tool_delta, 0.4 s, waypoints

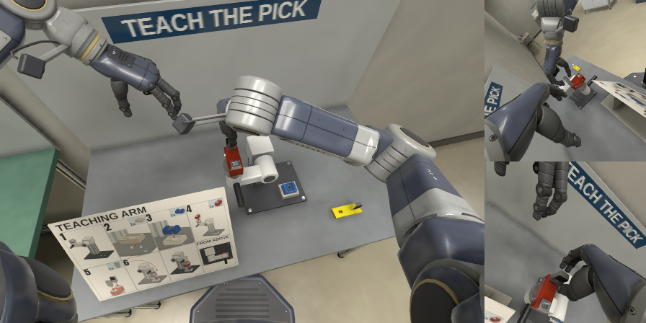R -30 425 348, -1 100 4, -25 -4 97, 27, tips 14 26 124, 24 68 125, 6 67 126, -10 42 61, -21 39 55. L -198 356 358, 0 100 0, -100 0 0, 87, tips 15 4 125, 24 -97 126, 6 -98 125, -10 -40 66, -21 -39 60. Base. Head 0 57. Camera 790, 0 84 54, 100 0 0

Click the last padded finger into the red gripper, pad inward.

R500500490500500500501t500500500i500500500m500500500r500498504l500500504 L500500500500500500501i500501500m500500500r500500499l500500499 B500500500 E500500
